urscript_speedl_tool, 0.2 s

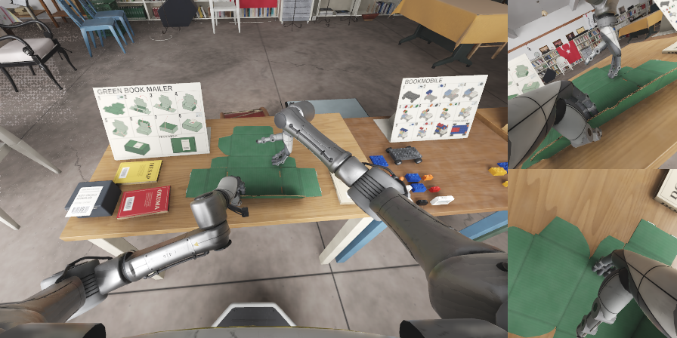R 58 617 616, -80 58 14, 57 82 -10, 104, tips 9 -10 133, 25 111 134, 7 111 136, -11 113 131. L -50 633 394, 20 96 19, -7 21 -97, 21, tips 15 -31 134, 25 -68 136, 7 -69 135, -11 -69 131. Base. Head 0 50. Camera 680, 0 77 64, 100 0 0

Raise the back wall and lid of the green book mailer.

speedl(in_tool([0.000, 0.000, 0.000, 0.00, 0.00, 0.00]), a=5) # right
rq_move(0) # right
set_thumb([0.000, 0.000, 0.000]) # right
set_index([0.000, 0.000, 0.000]) # right
set_middle([0.000, 0.000, 0.000]) # right
set_ring([0.000, 0.000, 0.000]) # right
speedl(in_tool([0.000, 0.000, 0.000, 0.00, 0.00, 0.00]), a=5) # left
rq_move(221) # left
set_thumb([0.001, -0.005, 0.000]) # left
set_index([0.000, 0.018, 0.000]) # left
set_middle([0.000, 0.015, 0.000]) # left
set_ring([0.000, 0.015, 0.000]) # left
set_base([0.000, 0.000, 0.00])
set_head([0.00, 0.00])
